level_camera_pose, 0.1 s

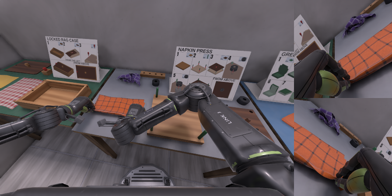R -62 472 298, 6 94 32, 18 -33 93, 0, tips 16 37 125, 21 50 126, 4 47 126, -12 47 122, -28 49 109. L -319 468 340, 6 95 32, -16 33 -93, 0, tips 15 -37 125, 21 -50 126, 4 -47 125, -12 -47 121, -28 -49 109. Base. Head 0 48. Camera 503, 0 74 67, 100 0 0
R485618325506594532518467593000t500500500i500500500m500500500r500500500l500500500 L420617335506595532484533407000t500500500i500500500m500500500r500500500l500500500 B500500500 E500500

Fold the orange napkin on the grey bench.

R484619323507594532518467593017t499488499i501519501m500518501r499520501l498519501 L420617333506594532484533407016t500512499i500482501m500482501r499479501l498480501
